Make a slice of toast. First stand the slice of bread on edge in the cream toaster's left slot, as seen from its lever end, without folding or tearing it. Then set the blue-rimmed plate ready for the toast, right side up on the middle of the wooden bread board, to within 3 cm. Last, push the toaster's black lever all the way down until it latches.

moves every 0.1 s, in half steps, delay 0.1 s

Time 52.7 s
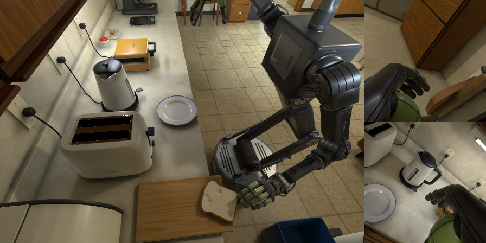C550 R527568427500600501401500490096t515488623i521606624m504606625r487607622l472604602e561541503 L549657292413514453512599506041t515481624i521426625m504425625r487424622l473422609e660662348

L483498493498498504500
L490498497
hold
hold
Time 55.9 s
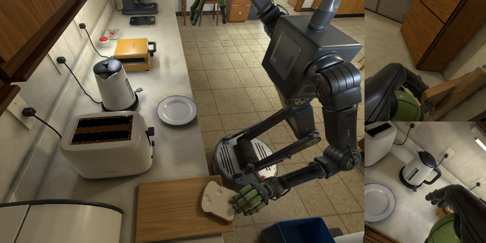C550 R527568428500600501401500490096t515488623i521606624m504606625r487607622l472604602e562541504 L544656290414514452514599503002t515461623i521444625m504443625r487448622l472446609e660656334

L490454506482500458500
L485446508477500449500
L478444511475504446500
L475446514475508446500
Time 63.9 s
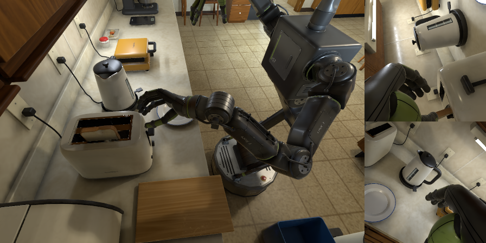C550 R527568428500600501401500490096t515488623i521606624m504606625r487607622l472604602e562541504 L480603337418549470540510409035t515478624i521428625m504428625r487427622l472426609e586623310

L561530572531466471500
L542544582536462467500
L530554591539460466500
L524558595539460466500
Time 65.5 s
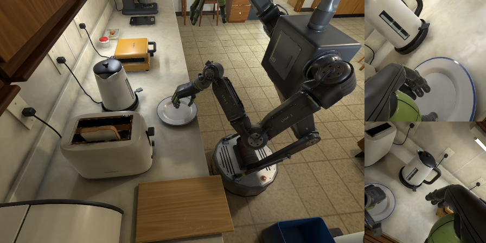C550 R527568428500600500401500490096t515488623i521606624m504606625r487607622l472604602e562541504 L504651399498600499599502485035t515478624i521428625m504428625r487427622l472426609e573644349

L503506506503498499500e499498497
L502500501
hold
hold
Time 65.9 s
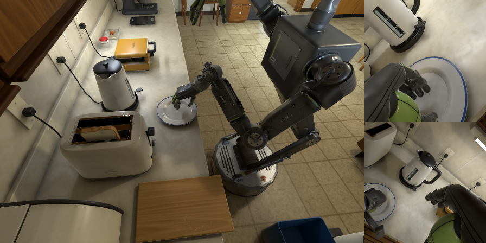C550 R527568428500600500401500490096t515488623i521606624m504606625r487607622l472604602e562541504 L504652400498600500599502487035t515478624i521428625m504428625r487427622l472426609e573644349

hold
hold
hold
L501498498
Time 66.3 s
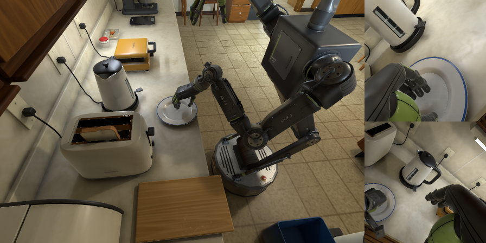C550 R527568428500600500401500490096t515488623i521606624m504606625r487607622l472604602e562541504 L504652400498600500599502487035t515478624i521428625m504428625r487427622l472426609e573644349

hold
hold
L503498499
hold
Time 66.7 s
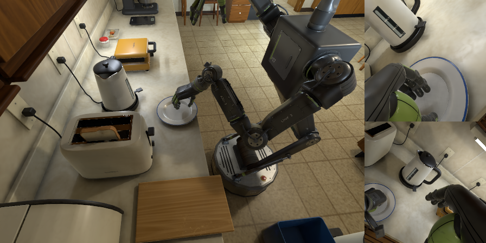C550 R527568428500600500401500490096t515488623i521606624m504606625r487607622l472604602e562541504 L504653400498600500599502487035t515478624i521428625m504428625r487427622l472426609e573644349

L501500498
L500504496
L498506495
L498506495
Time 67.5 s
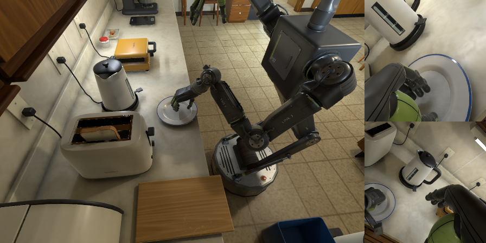C550 R527568428500600500401500490096t515488623i521606624m504606625r487607622l472604602e562541504 L502655398499600500599502487035t515478624i521428625m504428625r487427622l472426609e574645348

L499508497
L500508500
L502508501
L503510499
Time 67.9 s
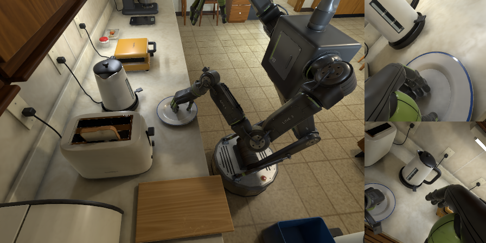C550 R527568428500600500401500490096t515488623i521606624m504606625r487607622l472604602e562541504 L502657398498600500599502487035t515478624i521428625m504428625r487427622l472426609e575646347

L503498499
hold
hold
hold
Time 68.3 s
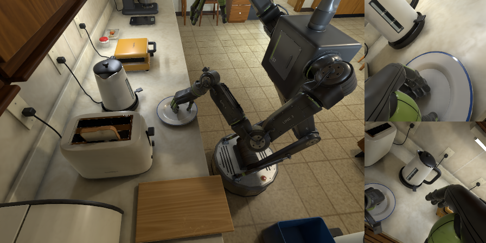C550 R527568428500600500401500490096t515488623i521606624m504606625r487607622l472604602e562541504 L502657398499600500599501487035t515478624i521428625m504428625r487427622l472426609e575646348

hold
hold
L518498501
L535500503t500500501
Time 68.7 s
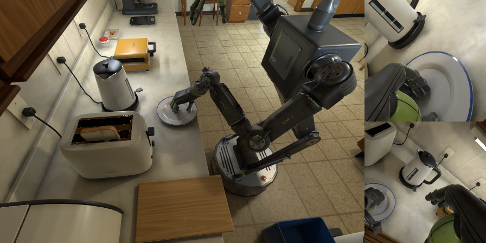C550 R527568428500600501401500490096t515488623i521606624m504606625r487607622l472604602e562541504 L502657398499600500599501487035t515478624i521428625m504428625r487427622l472426609e575646348

L546500504
L552500505
L547500505t500503501
L539500503t500506500i500498500m500498500r500498500l500497500
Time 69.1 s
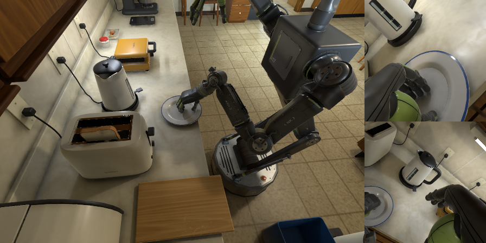C550 R527568428500600500401500490096t515488623i521606624m504606625r487607622l472604602e562541504 L512657399498600500599502487032t515476624i521428625m504428625r487427622l472426609e579649346

L522490501t501507500
L509476500t501507500
L506460501t500503500
L511456501t500499500
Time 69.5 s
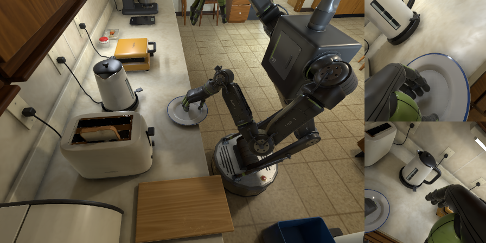C550 R527568428500600500401500490096t515488623i521606624m504606625r487607622l472604602e562541504 L515655399498600500599502487040t515482625i521427625m504426625r487425622l472423609e579649346

L509472500
L504488500
hold
hold
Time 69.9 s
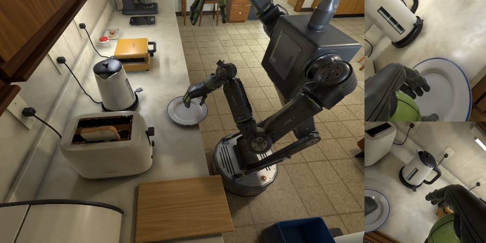C550 R527568428500600500401500490096t515488623i521606624m504606625r487607622l472604602e562541504 L516649399498600500599502487039t516481625i521426625m504426625r487425622l472423609e577647347

L510498499501500507500t499496500i500504500m500504500r500504500l500504500
L519496499501498519500t500490499m500502500
L534494496503494533500t500496500m500503500
L546494495504492543500t501488497i499505499m500503499
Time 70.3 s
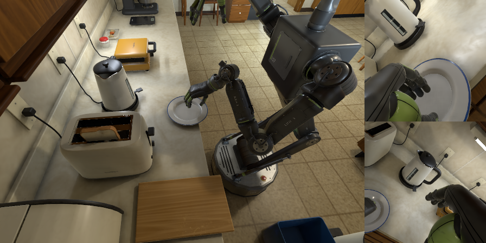C550 R527568428500600500401500490096t515488623i521606624m504606625r487607622l472604602e562541504 L518649399492600500599508487033t515477624i521429625m504428625r487428622l472426609e579649345

L556494494505490555500t500502500i500500501m500501500
L558496493505490562500i500499500
L556502494507490563500e618532455
L548508496505490562500e617522461
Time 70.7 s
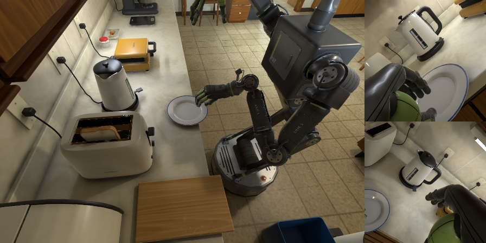C550 R527568428500600500401500490096t515488623i521606624m504606625r487607622l472604602e562541504 L527648398454589501589546494028t515473624i521431625m504430625r487429622l472427609e597657337

L538518498502492560500e610516473
L530530500500492559500e592508481
L526536503500494559500e562502486
L523540503499494561500e533502497
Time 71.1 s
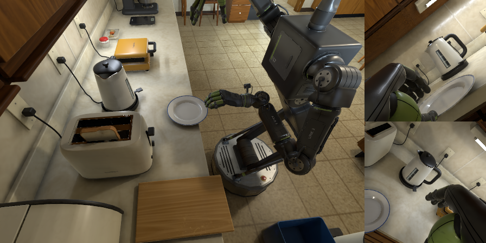C550 R527568428500600500401500490096t515488623i521606624m504606625r487607622l472604602e562541504 L535651397417555498555583500031t515476624i521430625m504430625r487429622l472427609e623661330

L516542504498494558500e510506510
L504536505499494552500
L492526502500496543500
L478516502499496531500
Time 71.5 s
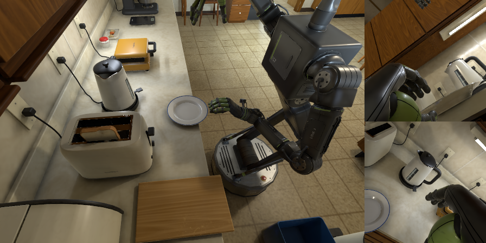C550 R527568428500600501401500490096t515488623i521606624m504606625r487607622l472604602e562541504 L537657397402521495521598501031t515476624i521430625m504430625r487429622l472427609e624662332

L469508499498496521500
L465504497500496513500
L470502497500498509500
L479500498499498506500
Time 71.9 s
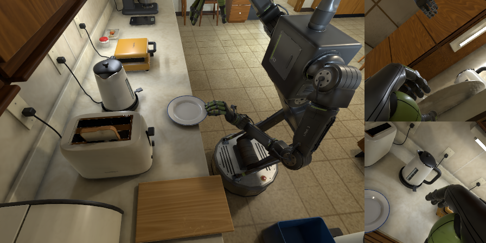C550 R527568428500600501401500490096t515488623i521606624m504606625r487607622l472604602e562541504 L530659397400502492502600500031t515476624i521430625m504430625r487429622l472427609e616664338

L489498499
hold
L500498500
hold
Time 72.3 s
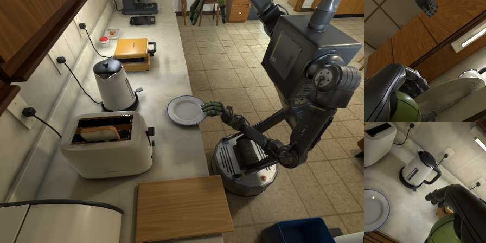C550 R527568428500600501401500490096t515488623i521606624m504606625r487607622l472604602e562541504 L528659397400500492500600500031t515476624i521430625m504430625r487429622l472427609e615664339

hold
Lt500496500i500503500m500505500r500506500l500505500
hold
Li500503500m500505500r500506500l501505500
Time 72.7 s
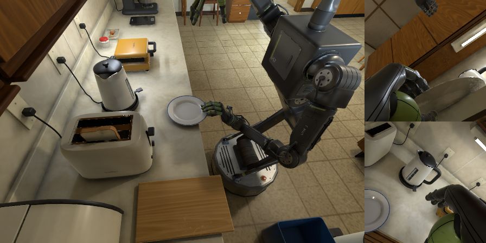C550 R527568428500600500401500490096t515488623i521606624m504606625r487607622l472604602e562541504 L527659397400500492500600500028t515474624i521431625m504432625r487432622l472429609e615664339

Lt500497500i500503500m500505500r500506500l501506500
Lt500497500i500503500m500505500r500506500
Lt500497500i500503500m500505500r500506500l500505500
Lt500497500i500503500m500505500r500506500l500505500
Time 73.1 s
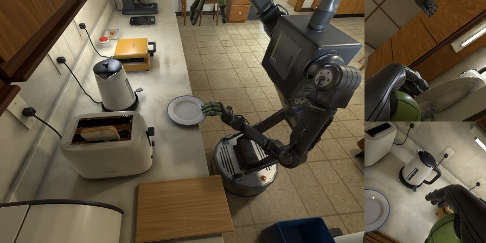C550 R527568428500600500401500490096t515488623i521606624m504606625r487607622l472604602e562541504 L527659397400500492500600500019t515470624i521435625m504438625r487440622l473436609e615664339

Lt500497500i500503500m500505500r500506500l500505500
Lt500496500i500503500m500505500r500501499l500501500
Lt499496500i500504500m500505500l500499500
Lt499496500m500505500
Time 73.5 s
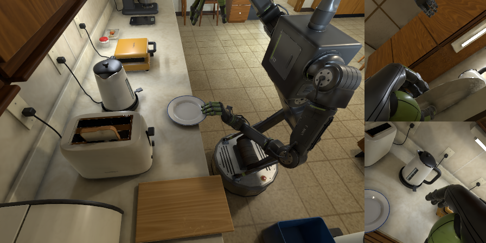C550 R527568428500600500401500490096t515488623i521606624m504606625r487607622l472604602e562541504 L528659397400500492500600500010t516467624i521438625m504444625r487442622l472439610e615664339

Lt500496500i500504500m500501499
Lt500496500i500504500
Lt500501500i500504500m501500499
Lt500501500i500504500
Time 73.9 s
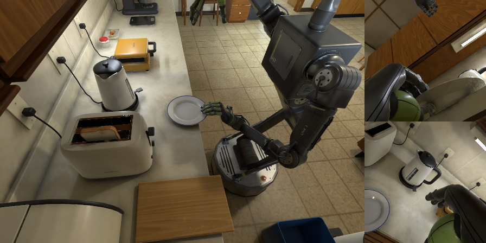C550 R527568428500600500401500490096t515488623i521606624m504606625r487607622l472604602e562541504 L527659397400500492500600500005t515463625i521443625m503444626r487441622l472438610e615664339

Li500504500
Lt501489497i499504498m500504498l500502499
Lt503475490i499511495m500507497r501503499
Lt505465482i499517491m500511495r501505498l500503499
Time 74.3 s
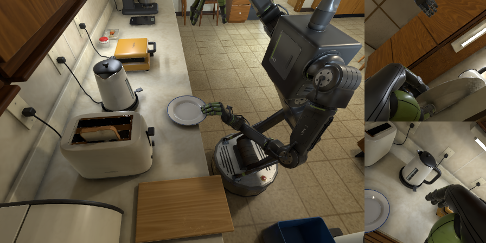C550 R527568428500600501401500490096t515488623i521606624m504606625r487607622l472604602e562541504 L527659397400500492500600500002t515462624i521445625m504444625r487441622l472438609e615664339

Lt505467482i499518491m501511494r501506498
Lt504468483i497519491m501512494
L502492501499500502500l501502500
L503484499497500505500l501502500
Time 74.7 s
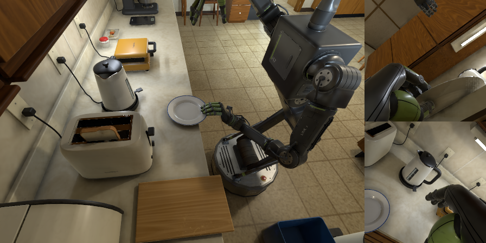C550 R527568428500600501401500490096t515488623i521606624m504606625r487607622l472604602e562541504 L527659397400501492501600499000t516459623i525446625m504445625r488443621l472439609e615664339

L504472493494500506500
L503464481494500506500
L505460466492500507500
L508456452492500507500i495520489r500505498l501502500
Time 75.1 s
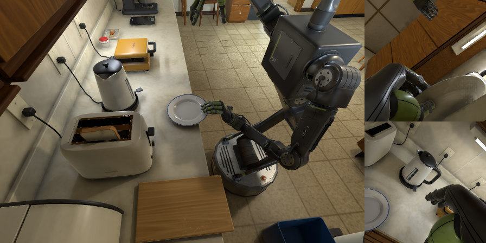C550 R527568428500600500401500490096t515488623i521606624m504606625r487607622l472604602e562541504 L528654394400497492498600495000t517459623i525445625m504445625r488444621l473440609e615661333

L511460433492500507500
L514468419
L517478409496500503500
L518484403496498503500t503470484r501503499l499501500
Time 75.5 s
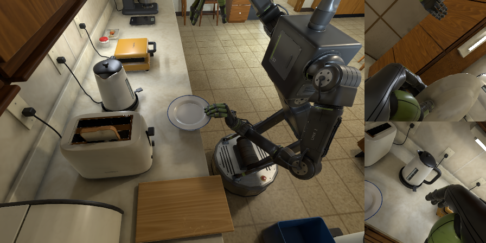C550 R527568428500600500401500490096t515488623i521606624m504606625r487607622l472604602e562541504 L530647381400494492495599490000t516458623i520444625m504446625r487445621l474442609e618655322

L520492400
L519496397
L520498395502498501500
L520498395t502471484l500502500
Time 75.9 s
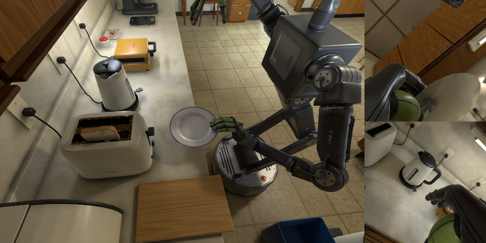C550 R527568428500600501401500490096t515488623i521606624m504606625r487607622l472604602e562541504 L534645359400494492495599489000t516458623i519444625m504446625r488445621l473442609e625641308

L520498395
L520498395500498500500
L520498395
L520500400
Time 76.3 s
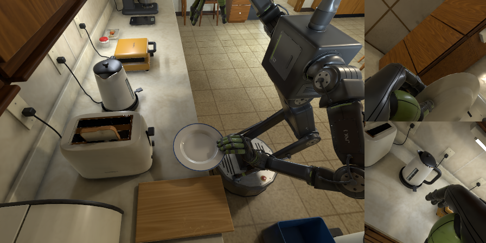C550 R527568428500600501401500490096t515488623i521606624m504606625r487607622l472604602e562541504 L538645333400495492496599489000t516458623i519444625m504446625r488446621l473444609e631624297

L517502402499498502500t501471485i500523489m501511494l500502499
L514504407
L512506415
L510508423500498500500
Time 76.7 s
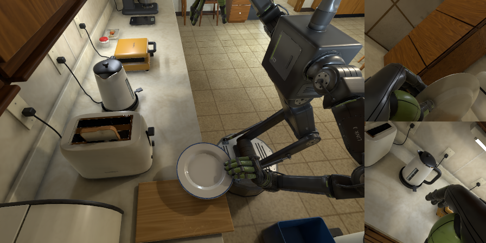C550 R527568428500600501401500490096t515488623i521606624m504606625r487607622l472604602e562541504 L542646311400495492496599489000t516458623i521444625m504446625r488446621l473444609e633617294

L505510432
L502510442
L501510455
L500506466
